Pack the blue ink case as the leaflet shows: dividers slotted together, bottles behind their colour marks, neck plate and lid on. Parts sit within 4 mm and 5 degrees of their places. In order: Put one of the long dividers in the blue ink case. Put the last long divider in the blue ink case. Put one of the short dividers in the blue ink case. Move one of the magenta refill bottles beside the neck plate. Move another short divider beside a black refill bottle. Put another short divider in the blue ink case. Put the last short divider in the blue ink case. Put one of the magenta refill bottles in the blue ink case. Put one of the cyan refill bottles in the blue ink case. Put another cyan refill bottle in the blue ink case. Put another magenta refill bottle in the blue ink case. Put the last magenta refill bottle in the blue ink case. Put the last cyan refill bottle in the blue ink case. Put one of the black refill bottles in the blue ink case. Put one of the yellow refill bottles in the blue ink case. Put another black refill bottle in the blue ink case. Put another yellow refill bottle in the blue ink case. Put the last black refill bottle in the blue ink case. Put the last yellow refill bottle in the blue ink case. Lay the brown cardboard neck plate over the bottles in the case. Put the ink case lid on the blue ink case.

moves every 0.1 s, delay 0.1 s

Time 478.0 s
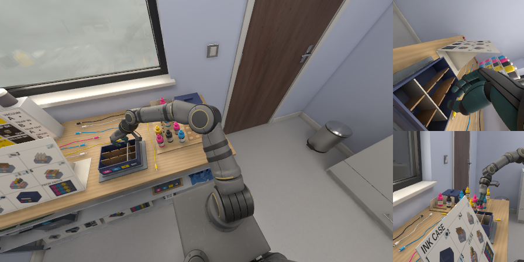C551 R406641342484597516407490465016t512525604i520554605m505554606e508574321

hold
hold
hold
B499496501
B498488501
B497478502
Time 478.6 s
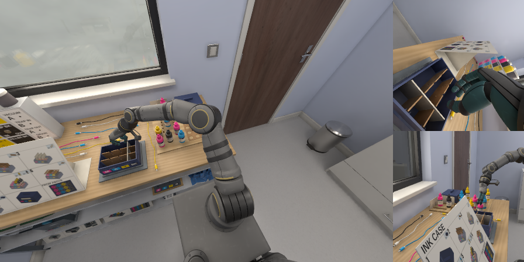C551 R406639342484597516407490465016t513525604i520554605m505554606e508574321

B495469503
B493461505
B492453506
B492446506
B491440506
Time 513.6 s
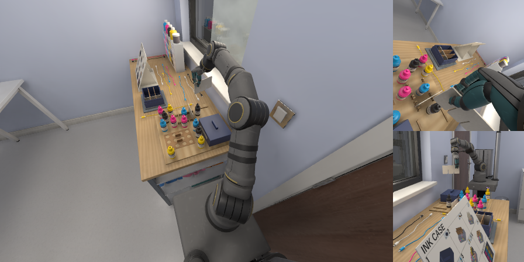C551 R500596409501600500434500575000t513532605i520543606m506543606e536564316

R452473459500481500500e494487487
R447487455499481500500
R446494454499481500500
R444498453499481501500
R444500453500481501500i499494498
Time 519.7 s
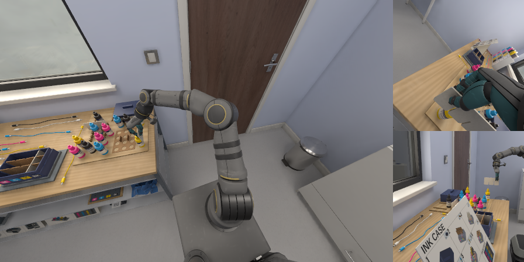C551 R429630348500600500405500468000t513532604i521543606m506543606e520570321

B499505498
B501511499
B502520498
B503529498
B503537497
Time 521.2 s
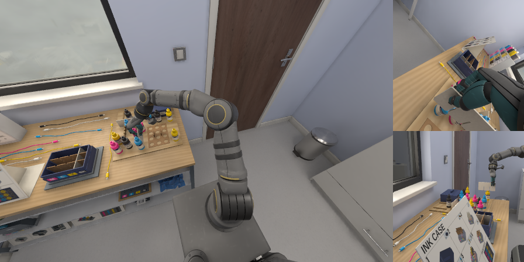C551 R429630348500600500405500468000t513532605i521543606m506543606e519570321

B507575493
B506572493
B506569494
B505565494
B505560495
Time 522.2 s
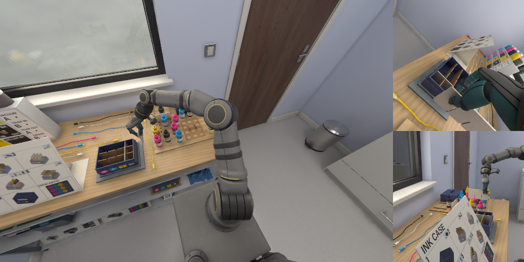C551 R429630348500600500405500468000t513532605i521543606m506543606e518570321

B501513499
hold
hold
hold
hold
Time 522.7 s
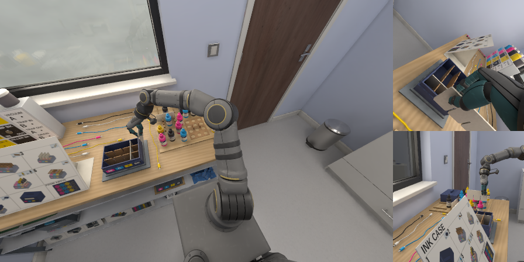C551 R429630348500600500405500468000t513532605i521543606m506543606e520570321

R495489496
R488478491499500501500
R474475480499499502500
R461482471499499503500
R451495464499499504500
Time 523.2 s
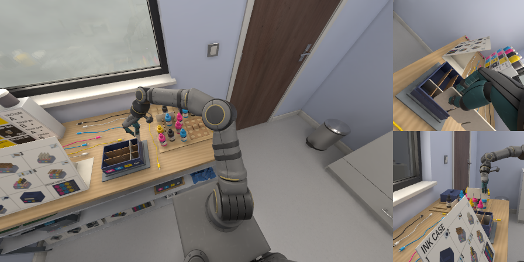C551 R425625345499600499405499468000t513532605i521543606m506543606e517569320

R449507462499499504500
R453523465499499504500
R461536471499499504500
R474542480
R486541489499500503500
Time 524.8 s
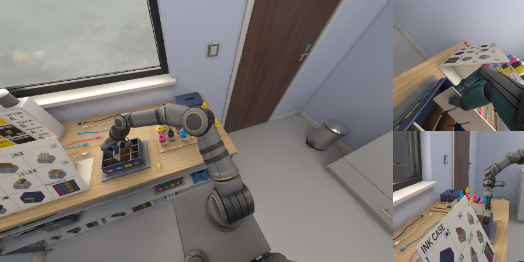C551 R402641327490599502406491466000t513532605i521543606m506543606e503575319

R502506499504499502500
R501507500
R501506500500500500500
R501505498499500500500
R501504499497500499500
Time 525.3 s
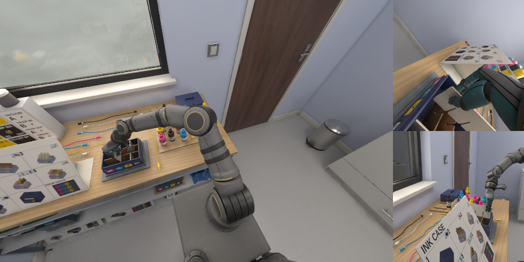C551 R402644327487599508407491464000t513532605i521543606m506543606e504574319

R501503502494500498500
R500502504492500497500
R499502505491500497500
R499503504493500498500
R500505503
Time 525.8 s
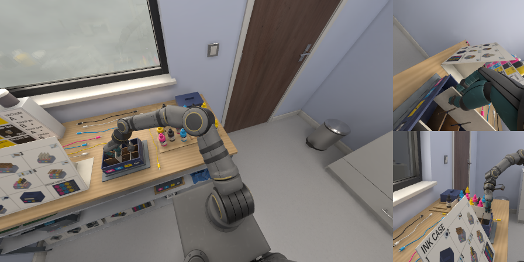C551 R402646327490600501407491465000t513532605i521543606m506543606e503577321

R500506502498500499500
R501507501
R501507501
R501507501
R501506501
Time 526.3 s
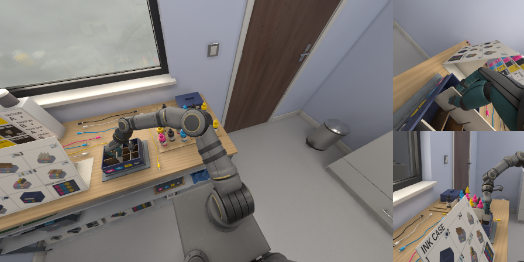C551 R402648327492600497407491466000t513532605i521543606m506543606e502580322

R500506500
R501506500
R501507500
R501507501
R501507501
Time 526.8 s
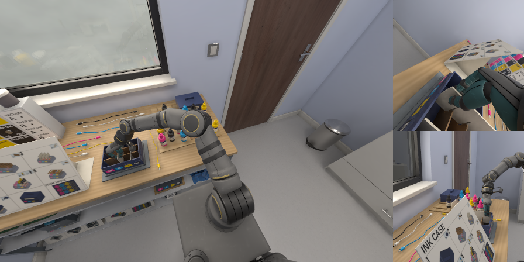C551 R402651327492600497407491466000t513532605i521543606m506543606e501582323

R501507500
R501507500
R501507500
R500506500
R500506500
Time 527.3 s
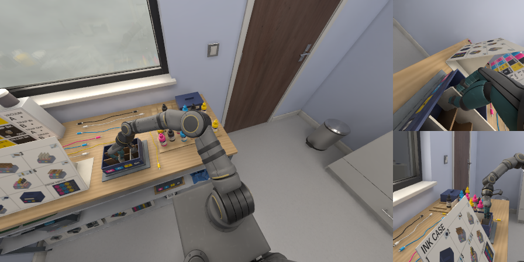C551 R402655327492600497407491466000t513532605i521543606m506543606e501583323

R500506500
R501507501
R501507501
R501507500
R501507500
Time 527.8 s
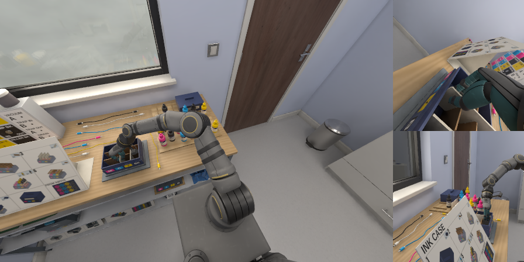C551 R402658327492600497407491466000t513532605i521543606m506543606e500585324

R501507500
R501507500
R501505500
hold
hold
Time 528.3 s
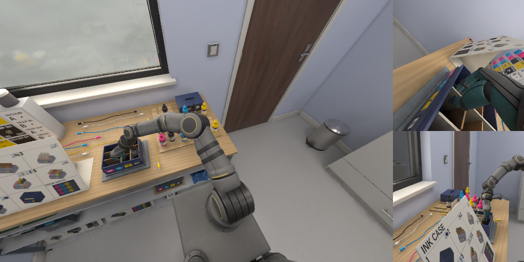C551 R402661327492600497407491466000t513532605i521543606m506543606e500586324

hold
R501500501t501509498i499496499m499495498
Rt500503499i500499499m500499499
Rt500499500i500501500m500501500
R501496501t500499500m500502500
R501483501500503500500t500499500i500504501m500502500
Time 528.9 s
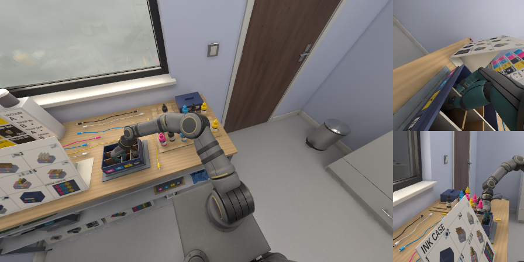C551 R402661327492600497407491466000t513531605i521543606m506544606e500586325

R501467502499506501500t500498500i501507502m500503500
R503453506499512501500t500495499i500510500m500507500
R505448511499518501500t500491499i500514500m500510500
R509450522500522501500t500494500i499509499
R513456531500523501500t500498500i500505499m499505500
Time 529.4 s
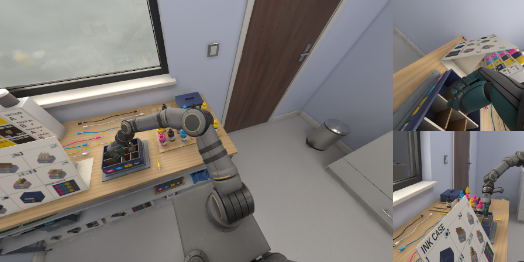C551 R402648329491600497403490476012t513526605i520551606m506551606e503577321

R517466541500523501500
R519475547500523501500
R520484551500524501500
R521490553500524501500
R521496554500523501500
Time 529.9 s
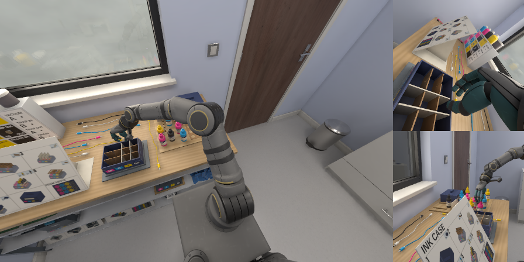C551 R408635345489599500401489510019t513523605i520556605m505555606e508567315

R521498554501523501500
R521500554501523501500
R521499554501524501500
R521499555501524501500
R521499554501523501500
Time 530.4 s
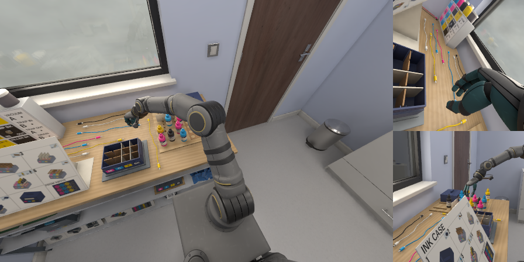C551 R416634366488599504409488539019t513523605i520556605m505555606e508566314

R521500554501523501500
R521501554501523501500
R521503554501524501500
R520507553502524501500
R519514551502524501500
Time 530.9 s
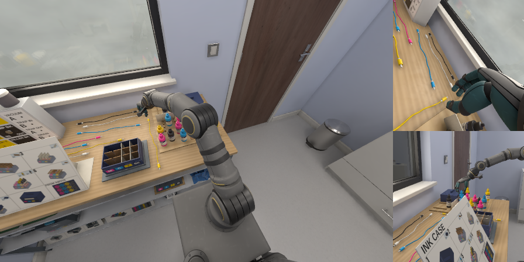C551 R425634391489599509430486570019t513523605i520556605m505555606e502571315

R518521548502523501500
R516532541502523500500
R513540533502523500500
R508545522502521500500
R504542513501519500500
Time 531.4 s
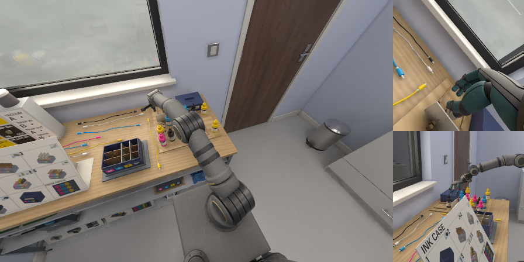C551 R432644410492599514457484589019t513524605i520556605m505556606e494583319

R502530506501512500500
hold
R501504500501502500500
hold
hold
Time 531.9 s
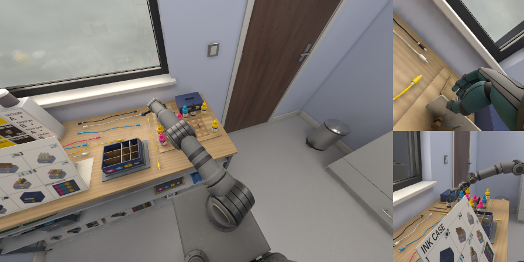C551 R433655414495599516472483595019t513524605i520556605m505556606e488593319

R500500500
hold
hold
hold
R502508500
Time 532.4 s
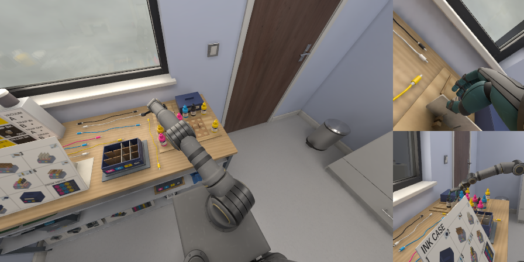C551 R433655413495599516473483595019t513524605i520556605m505556606e487593319

R502517500
R502524500
R502522500
R501515499
R501507499
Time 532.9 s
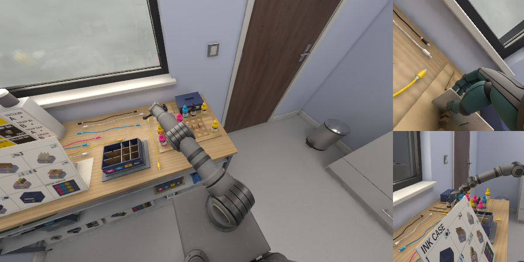C551 R433662413495599516473483595019t513524605i520556605m505556606e487596319

hold
hold
hold
Rt500505500i500495500m500494500
hold
Rt500505500i500495500m500494500
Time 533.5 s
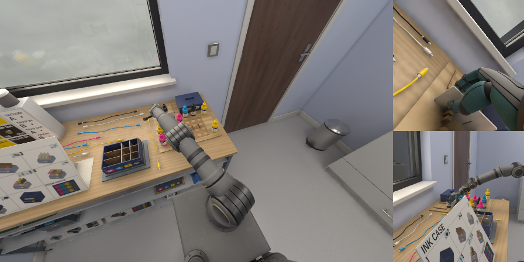C551 R433663413495599516473483595015t513525605i520554605m505553606e486597319

Rt500505500i500495500m500494500
Rt500505500i500495500m500494500
Rt500505500i500495500m500494500
Rt500505500i500494500m500495499
Rt500502499i500497500m500498499
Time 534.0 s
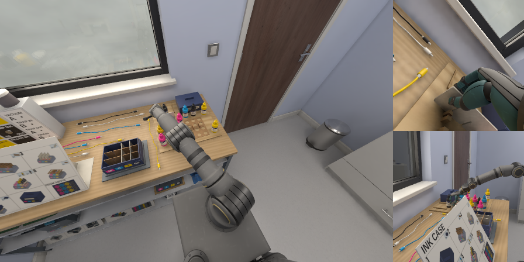C551 R433663413495599516473483595001t513532605i520546606m505545606e486597319

Rt500506498i499498499m500497498
Rt501510496i498498498m500495497
Rt501512496i499497498m499494497
Rt501511496
Rt501511496i499495498m499493497
hold
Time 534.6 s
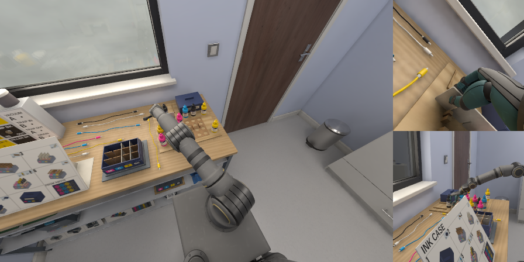C551 R433663413495599516473483595000t513533604i520545605m505544606e486597319

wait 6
R501492500
R501478500
R500460499500495500500
R500447498499488500500
R498440493498481500500
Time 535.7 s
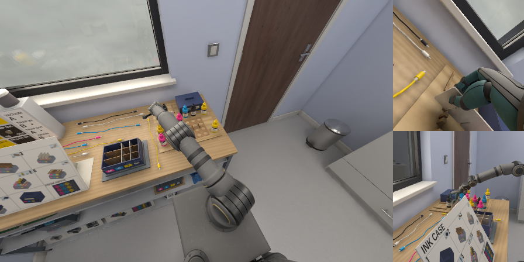C551 R433658413495599516472483594000t513533604i520545605m505544606e487593319

R495439487498478500500i499496498
R490442477498476499500
R485449467498476499500
R481460458498476499500
R478471450498476499500
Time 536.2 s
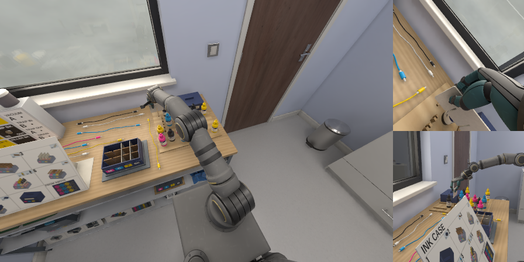C551 R430634407491599512445485582000t513533604i520545605m505544606e497579319

R476482446498476499500
R474490443498476498500
R473496442498476498500
R473499442499476498500
R473500442499476499500
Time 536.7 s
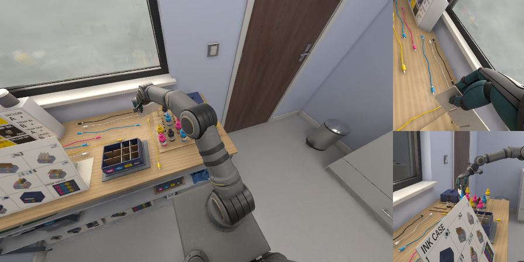C551 R420626384490599507420488559000t513533604i520545605m505544606e503569314

R473500443499476498500
R473500443498476498500
R473500443498476498500t499510496i500496499
R474500442498476498500
R473499442499476498500
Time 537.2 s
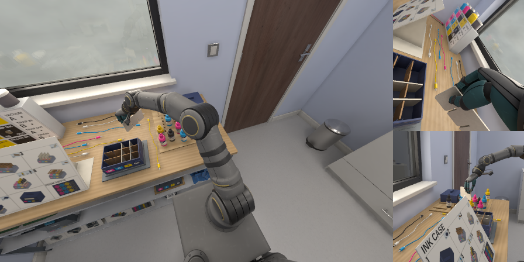C551 R409626360492600503405491529000t513533604i520546605m505544606e503567312

R473501443500476498500e490507501
R473503444500476498500
R474510445500477499500
R476519448499477498500
R481528457500478498500
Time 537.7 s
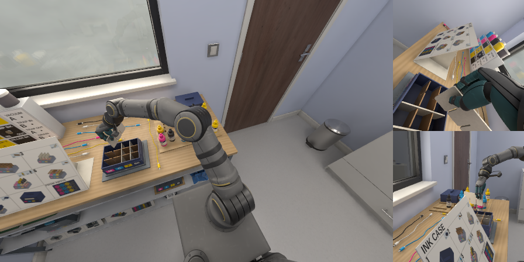C551 R397628336494600500400494495000t513533604i520545605m505544606e498570312

R487535471500480499500
R493531484500485499500
R497520493
hold
R501501500
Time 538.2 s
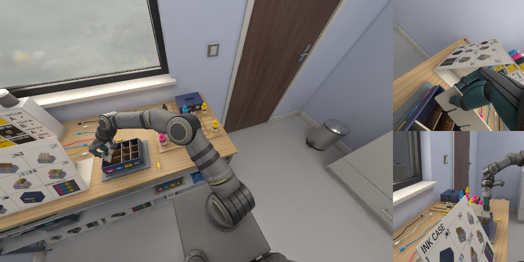C551 R392639324497600499405496470000t513533604i520545605m505544606e492578314

R502499501500500501500
hold
hold
R501499500500499500500
R501502499503496503500
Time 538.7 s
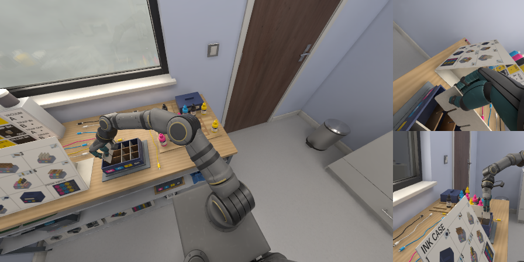C551 R392640323496600499405496469000t513533604i520545605m505544606e492579314

R501504498507493505500
R502506498509491508500
R502506497510491509500
R502506498508493507500
R502507499
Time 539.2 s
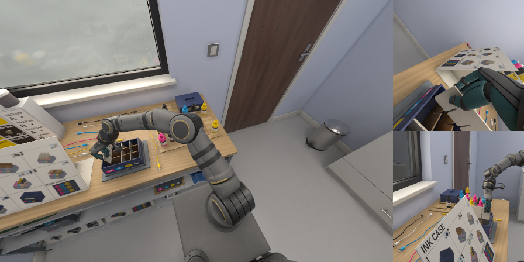C551 R392642323489599506409492460000t513533604i520545605m505544606e494578316

R501507500
R501507500
R501505499499500500500
R502504499497500499500
R501502501495500498500
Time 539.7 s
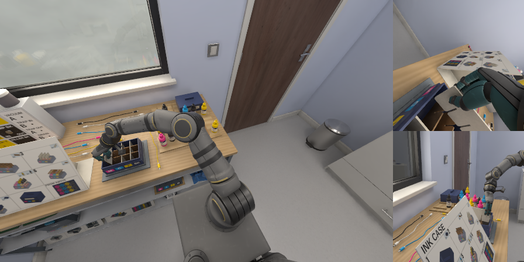C551 R392645323485598510410491456000t513533604i520545605m505544606e495578317

R500502503492500497500t500511496i499497499m499493496
R499502505491500497500
R499503505492500498500
R500505504495500499500
R500506502
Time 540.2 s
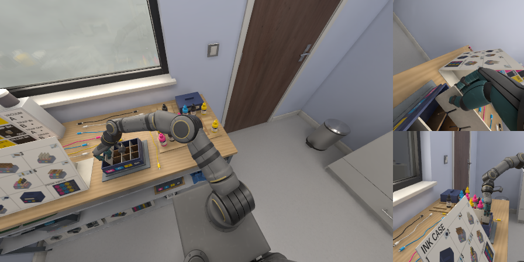C551 R392646323489599500410490457000t513533604i520546605m505543605e493583318

R501506501
R501507501
R501508502
R501508502
R500508503500500500500
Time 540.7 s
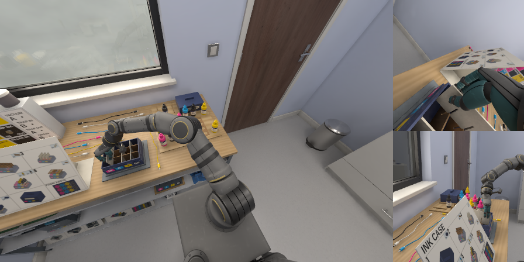C551 R392649323489599498410489457000t514533604i520546605m505543605e492585319

R501497503
R501495503i499495498m500494497
hold
hold
Rt498510497
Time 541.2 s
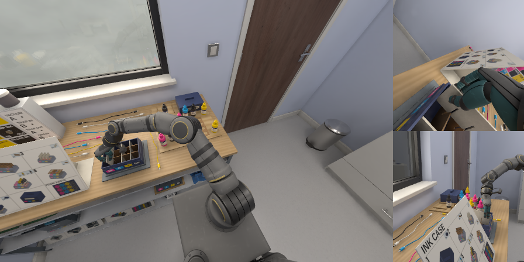C551 R392649323489599498410489457000t514534604i521546605m505543605e492585319

hold
hold
hold
R500496503
R500492503
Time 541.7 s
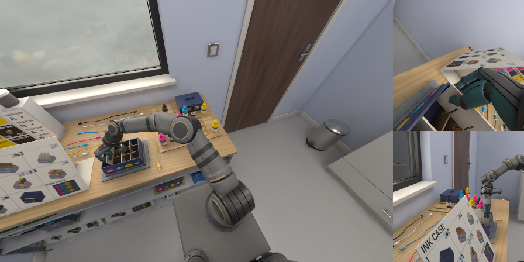C551 R392649323489599498410489457000t514534605i521546605m505543605e492585319

R500487503
R501486501
hold
R501494500
hold
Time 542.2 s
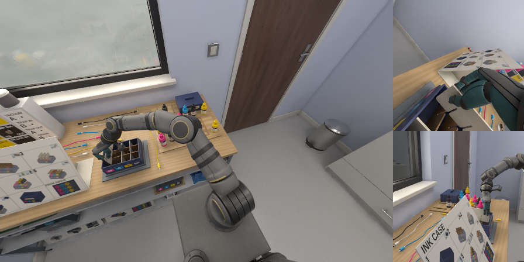C551 R392645324489599498410489457000t513534605i521546605m505543605e493583318

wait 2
R501499500
R501497499502498499500
R502495498504497498500
R502493498506495497500
R501497499
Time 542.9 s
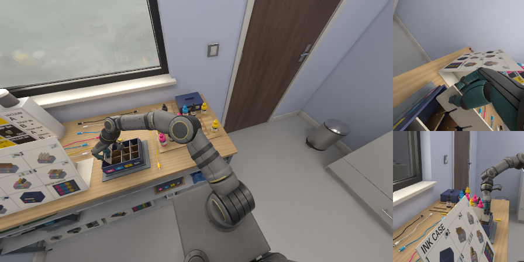C551 R392644323490600500411491456000t513534605i521546605m505543605e492583318

R501501499
R501506500
R502506499
R502505498
R501504499497500499500
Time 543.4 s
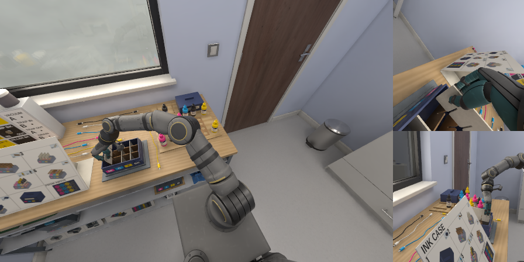C551 R392645323492600503412495453000t513534605i521546605m505543605e491583317

R500502502494500498500
R499502504492500498500
R499502505491500497500t498511496m500494497
R500504504493500498500
R500505503
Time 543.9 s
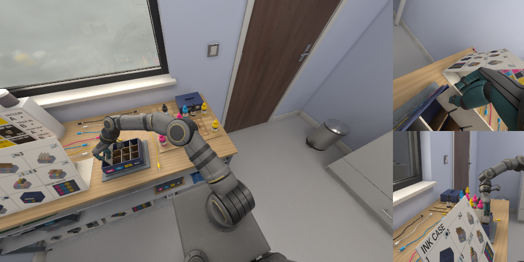C551 R392646323495600495412493453000t513534605i521546605m505544605e490586318

R501506502498500500500
R501506501499500500500
R501507501
R501507500
R501507500
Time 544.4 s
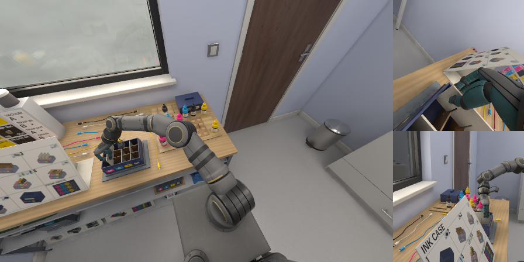C551 R391649324496600492412492454000t513534605i521546605m506544605e488590318

R501507500
R501507501
R501507500
R501506500
R501506500
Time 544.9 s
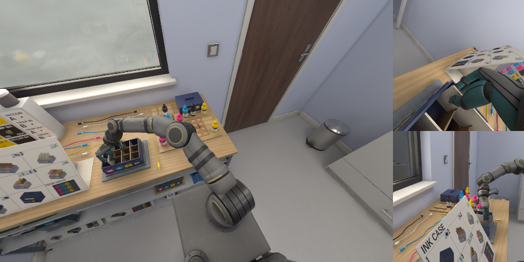C551 R392652324496600492412492453000t513534605i521546605m506544605e488591319

R501506501
R501507500
R501507500
R501507500
R501507500
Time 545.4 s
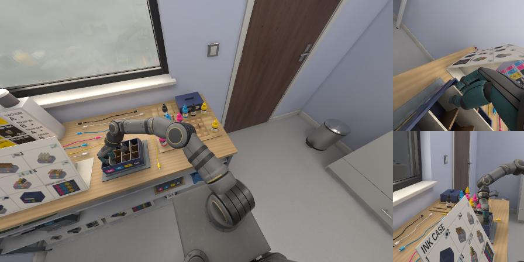C551 R392656324496600492412493454000t513534605i521546605m506544605e488593319

R501506500
R501506500
R501506500
R501507500
R501507500
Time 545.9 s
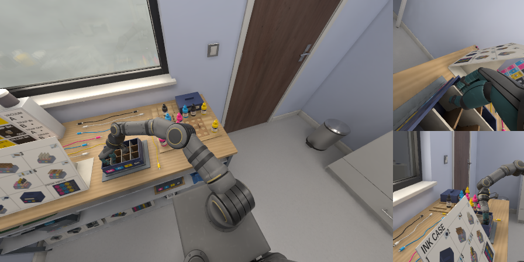C551 R392659324496600492412492453000t513534605i521546605m506544605e488594319

R501507500
R501507500
hold
hold
hold
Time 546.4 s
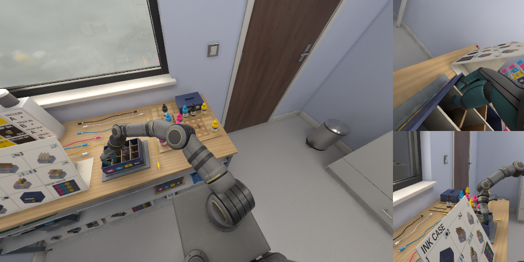C551 R392662323496600492412492453000t513534605i521546605m506544605e487596319

hold
R501500500t499507497i499498499m499496498
Rt500501500i500499500m500499500
Rt500499500i500501500m500501500
R501496501t500499500i500502500m500502500
R502481501500501500500t500498500i500503500m500502500
R504464503500503500500t500497500i500503500m500503500
R512449508501506499500t500493500i500507500m500508500
R523445515502509499500t499488500i500512500m500513500
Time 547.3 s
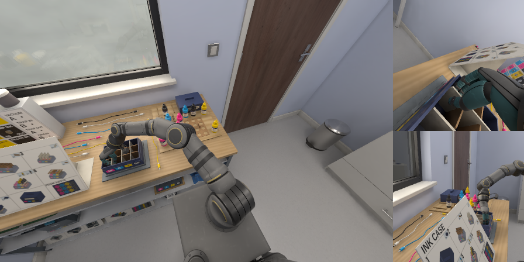C551 R392657324496600492411492454004t513531605i521549605m506546606e488593319

R537452525502511499500t499485500i500515500m500517500
R548464532502512499500i500511500
R555478537501512498500
R558488539501511498500
R559495540501511498500
